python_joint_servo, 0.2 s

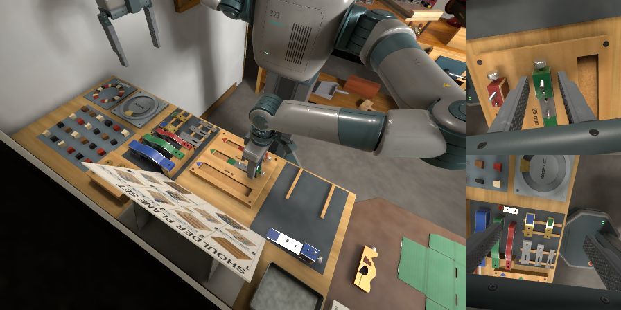R joints 131 67 -108 121 -66 99 -35, 449 -372 287, 0 0 -100, -100 1 0, 128. L joints 95 30 -106 118 -92 76 -3, 504 101 49, 0 0 -100, 100 -2 0, 45. Torso joints 730. Base. Camera 870 211 649, -51 -28 -81, -51 86 3
right.servo_j([2.278, 1.165, -1.879, 2.118, -1.158, 1.725, -0.613])
right.gripper.move(0.128)
left.servo_j([1.666, 0.525, -1.845, 2.065, -1.605, 1.333, -0.054])
left.gripper.move(0.045)
torso.move(0.730)
base.move(0.000, 0.000, 0.000)

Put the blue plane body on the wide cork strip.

right.servo_j([2.277, 1.166, -1.880, 2.120, -1.159, 1.724, -0.613])
left.servo_j([1.717, 0.532, -1.829, 2.074, -1.547, 1.350, -0.065])
torso.move(0.731)
